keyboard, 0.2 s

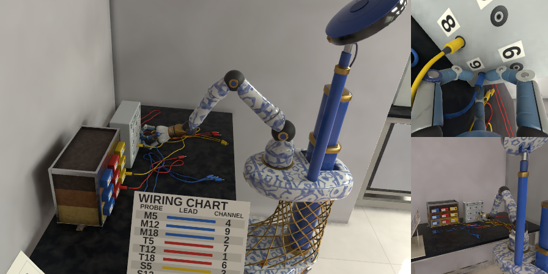R -251 943 1560, -94 33 4, -13 -48 87, 25, tips 0 -21 133, 17 10 132, -18 10 133. Base. Camera 990, 4 50 86, 100 -7 0

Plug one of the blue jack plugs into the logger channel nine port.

> z2 thumb 0 1 0
